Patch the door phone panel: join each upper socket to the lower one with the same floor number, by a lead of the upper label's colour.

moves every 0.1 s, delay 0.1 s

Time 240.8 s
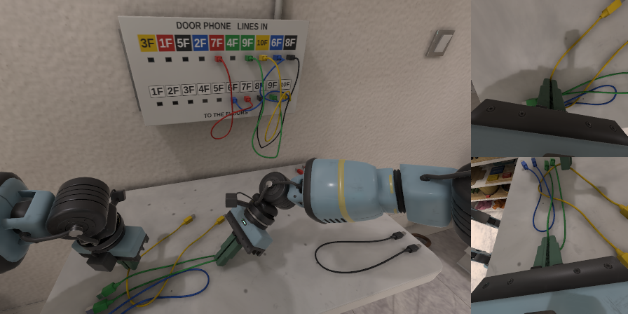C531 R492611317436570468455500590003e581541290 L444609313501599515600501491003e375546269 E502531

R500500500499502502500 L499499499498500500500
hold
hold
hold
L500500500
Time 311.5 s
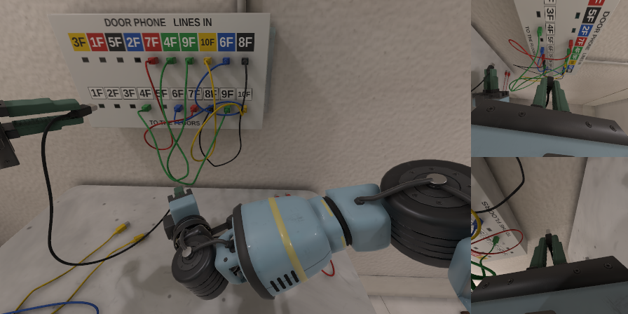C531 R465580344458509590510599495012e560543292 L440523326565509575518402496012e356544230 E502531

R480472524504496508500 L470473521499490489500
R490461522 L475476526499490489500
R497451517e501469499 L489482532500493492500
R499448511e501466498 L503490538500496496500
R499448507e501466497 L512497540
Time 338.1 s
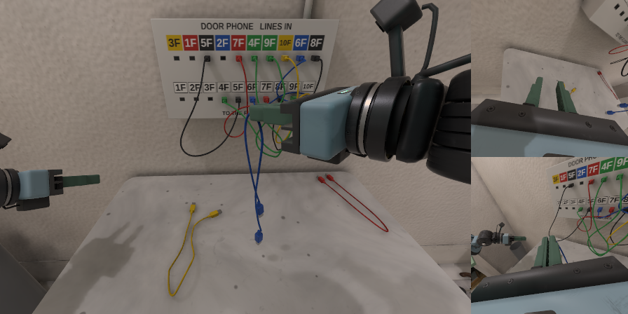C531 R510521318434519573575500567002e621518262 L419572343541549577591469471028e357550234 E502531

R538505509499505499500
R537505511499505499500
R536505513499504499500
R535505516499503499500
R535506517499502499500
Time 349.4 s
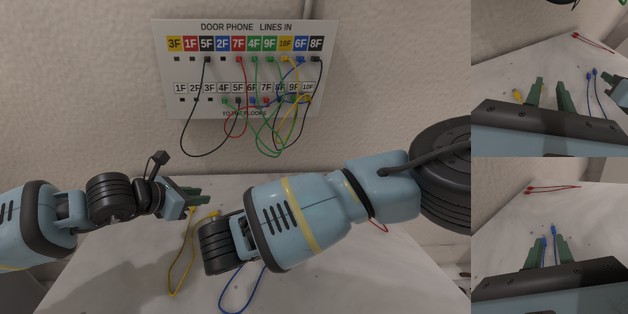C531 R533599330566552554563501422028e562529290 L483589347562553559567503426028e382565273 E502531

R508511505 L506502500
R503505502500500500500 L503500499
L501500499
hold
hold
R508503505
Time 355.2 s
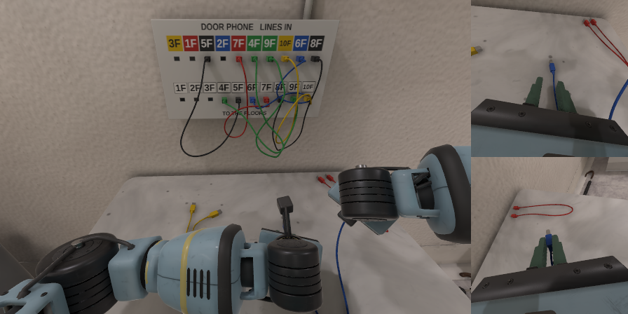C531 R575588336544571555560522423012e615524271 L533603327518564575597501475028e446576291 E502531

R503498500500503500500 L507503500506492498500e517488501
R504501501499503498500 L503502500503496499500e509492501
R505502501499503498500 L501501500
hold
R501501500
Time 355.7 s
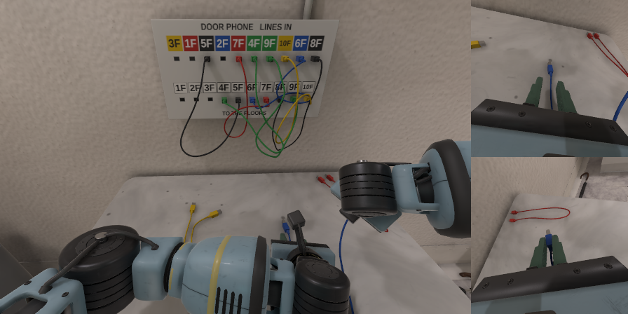C531 R577587336548571552556521420012e614524271 L536605328510555583599500488028e453572292 E502531

hold
hold
L501501506501497500500e506493501
L502503513501493500500e513487501
R500500500 L503504520502490500500e519485500
L504507523503489500500e524488497
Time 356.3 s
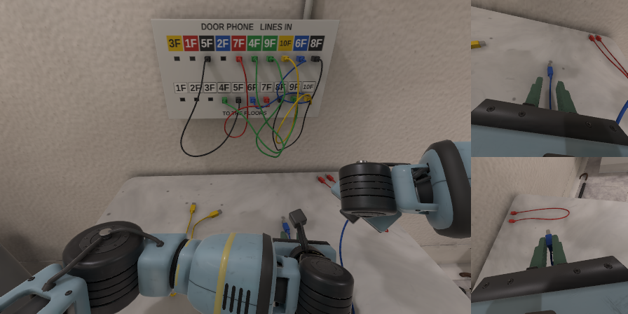C531 R577587336548571552556521419012e614524271 L537606330506555583600500493028e456569292 E502531

L504512525503488500500e527489494
L503517524503489500500e529492492
L502517517502492500500e522499492
L501515510501496500500
L500511504
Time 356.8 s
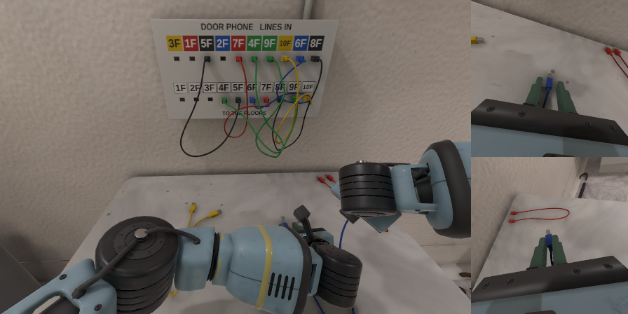C531 R577587336548571552556521419012e614524271 L538613342489550586599500513028e470565288 E502531

L500507501
L500506501
L500506501499500500500
hold
hold
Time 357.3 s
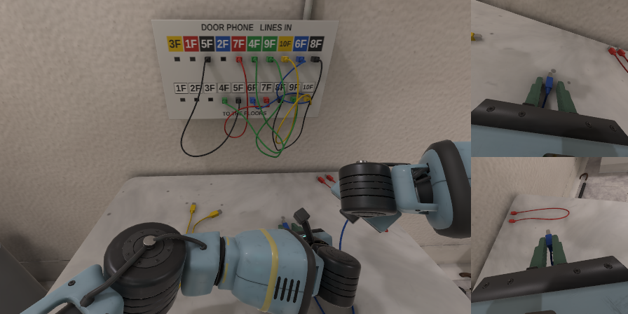C531 R577587336548571552556521420012e615524272 L539615344488549586599500514028e472566288 E502531

L500504501498500500472
L500503501
L499503501499500499500
hold
hold
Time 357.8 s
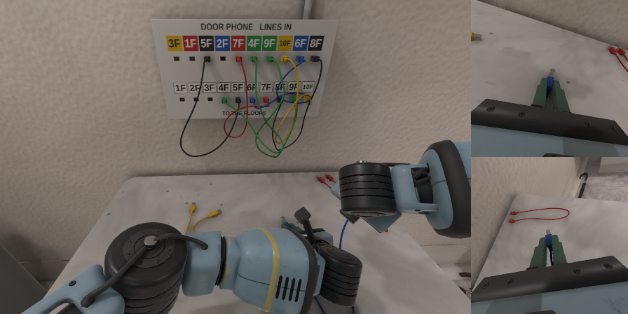C531 R577587336548571552556521420012e614524271 L539615344488550586599500514012e472566287 E502531

hold
hold
R498487501502497501500 L496489498498500499500e494485506
R495473502506493503500 L493475496496501497500e486474512
R492461502509491505500 L489463490494501492500e472472515
R488456503511490506500e517498483 L485459484491501488500
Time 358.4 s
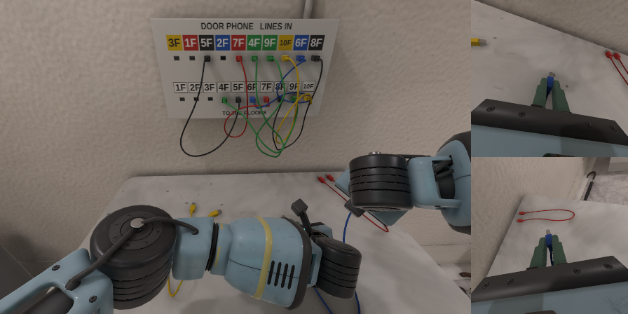C531 R576579336542569559560527425012e617522268 L537608342490553584599497513012e469560290 E502531

R484453506512490507500e515500485 L481459482489502487500
R482455507512490507500e512503489 L480463482488501486500
R479455508512490508500e508504493 L478464483488500485500
R476458508511491510500 L476466485489500485500
R472459510511492511500 L472465488490500484500
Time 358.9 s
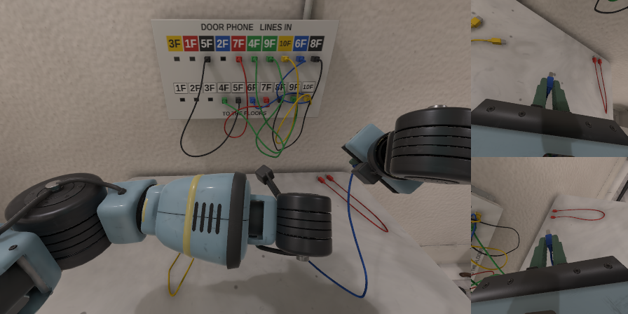C531 R566555340520558579567551445012e624522262 L526587333508570571595474515012e446551297 E502531

R469460511512492511500 L468463492492499483500
R466463511511493511500 L465463496494499483500
R465464512511493512500e489493508 L463464500496499483500
R462465513511494513500e486493510 L461466505498498483500e450508488
R461467513510494513500e484495513 L460467509500498483500
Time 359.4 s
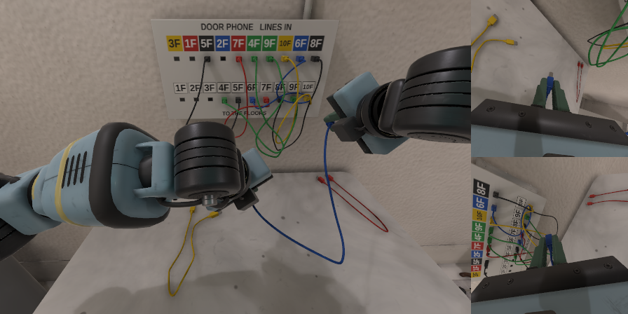C531 R548533346497542591559574468012e620519264 L508567330530572563582447521012e419550295 E502531

R460468514509493514500e482496514 L461468511502498482500
R460467513509493514500 L463471512503497482500
R461467513508493514500 L465474512503496483500
R462466513507493514500 L468477513504495483500
R463467513507492514500 L472481513505494483500
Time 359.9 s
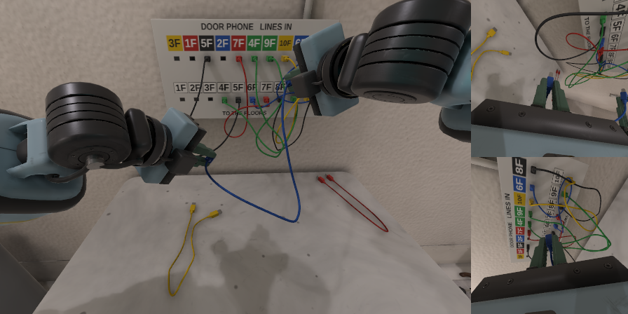C531 R526515353477524594540591487012e610517271 L487551337548556567559423523012e396555285 E502531

R463466512506491515500 L474483513506494483500
R465466511504491515500 L477485513508494484500
R466465511503490514500e478496510 L479488513508493485500
R468465513502490514500 L481490513508493486500
R469467516501490514500 L483490514509493486500e491515487
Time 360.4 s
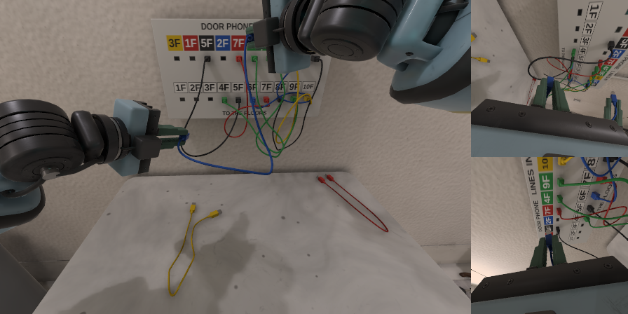C531 R507496359457507590515599499012e598517279 L474543344552532579530406517012e384562275 E502531

R473478526500491511500 L484491518510493485500e495519489
R478492534500494508500 L485492522510493486500e502521494
R486515534 L491493532509494487500e511521502
R493534528500499501500 L498493541507496489500e520517511
R497546522 L508496547504498494500e528508520
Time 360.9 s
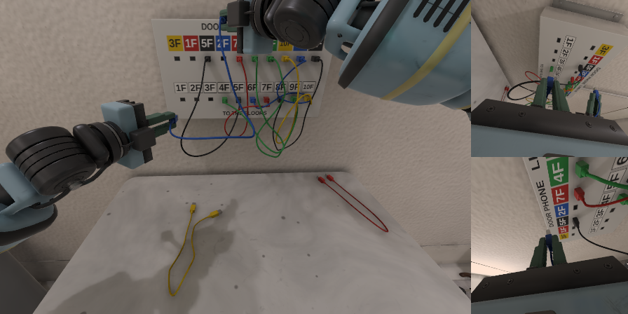C531 R495492374446500584500600500012e584518285 L468538357547504588504400503012e384572272 E502531

R498547516 L515499548e530499524
R498534511 L515500542e528494522
R499517507 L512500532e522494516
R500505503 L508499522e515494511
R501502501 L505499513e510496507
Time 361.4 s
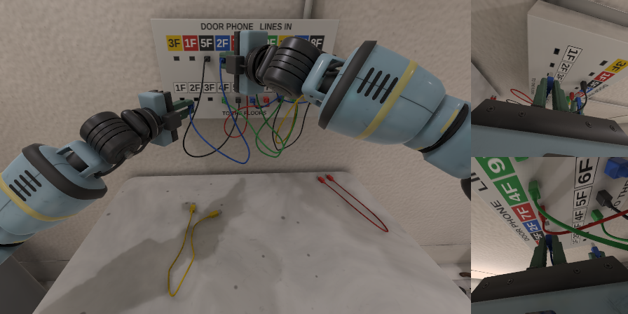C531 R494509381446500584500600500012e582531289 L474538378546501589500400500012e398573282 E502531

L503500506e504498503
R500500500 Le501500501
hold
hold
hold
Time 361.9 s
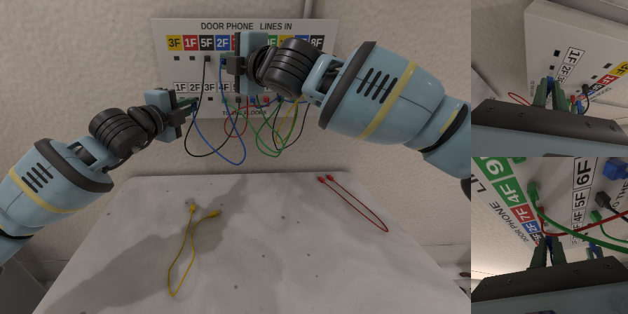C531 R494510381446500584500600500012e582531289 L475537381546501589501400501012e400571284 E502531

hold
hold
hold
hold
hold
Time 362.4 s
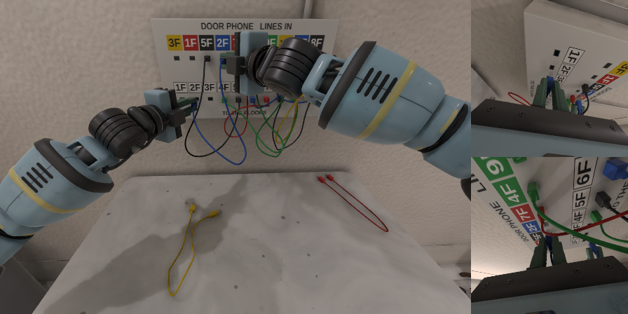C531 R494509381446500584500600500012e582531289 L475537381546501589501400501012e400571284 E502531

hold
hold
hold
L500500501
R500499504 L500500504
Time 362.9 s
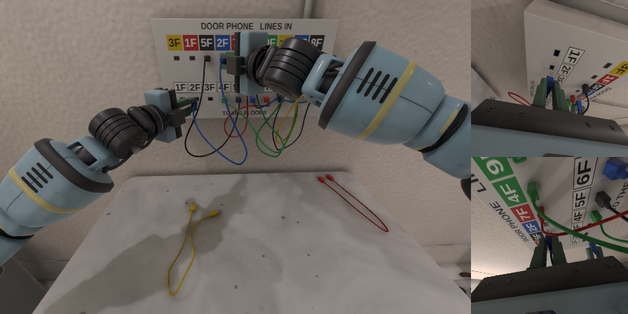C531 R494510381446500584500600500012e582531289 L475537381546501589501400501012e400571284 E502531

R500497509501501500500 L500499507
R500498510 L500500509
R499499509 L499500508
R500499508 L499500507
R500500506 L500499506
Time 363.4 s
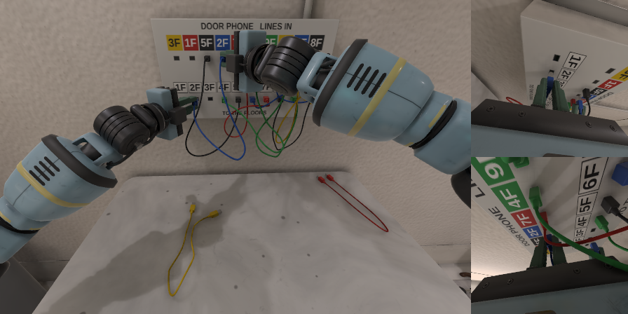C531 R494509386447499585500600501012e579530289 L475537385546501589501400501012e402570285 E502531

R500500505 L500500506
R500500505 L500500505
Le499495501
hold
hold
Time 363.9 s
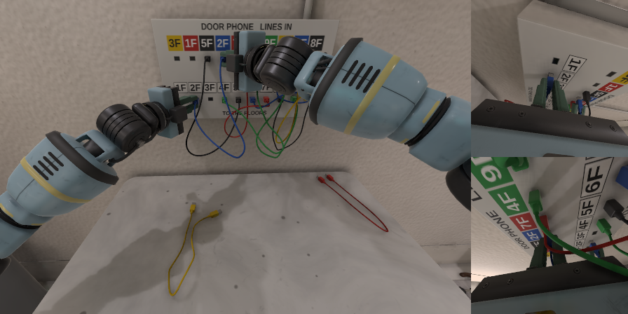C531 R494509388446500584500600500012e577529290 L475537387547501589501400501012e403569286 E502531

R500500503 L499501510
R500500505 L499501516
R500500506 L499501516
R500500507 L499501516
R500500510 L499501514
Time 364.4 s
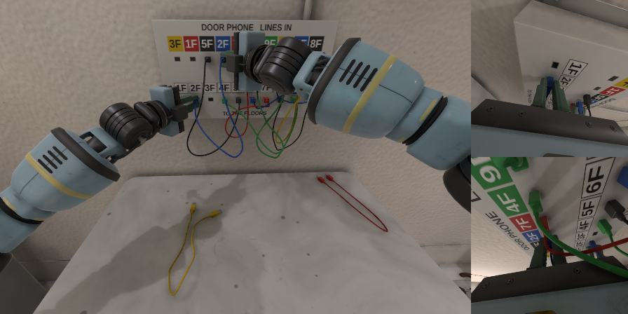C531 R494509389447500585500600500012e576529290 L475537390548501588501400501012e403567288 E502531

R500500513
R500500515 L499501509
R500500515 L499501505
R501500514
R501500513 L500501505
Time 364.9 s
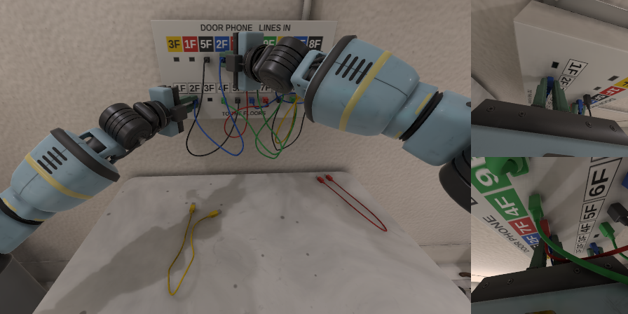C531 R493509391445500584501600500012e573527290 L475537390547501588501400501012e403568288 E502531

R501500509
R501500505
hold
hold
R501500501 L499501502
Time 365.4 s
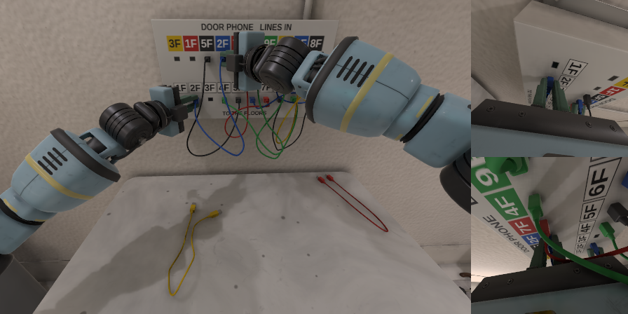C531 R493509391446500584500600500012e574528290 L475537390547501588501400501012e403568287 E502531

R501500498 L500501499
R501500497 L500501498
hold
hold
R501500497500500500516 L499501498500500500516
hold
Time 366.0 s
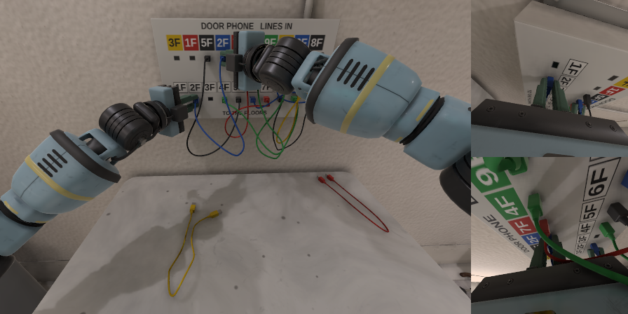C531 R494509390447499585500600501012e575529289 L475537389547500588500400500012e404568286 E502531

hold
hold
hold
hold
R502500499 L499500498
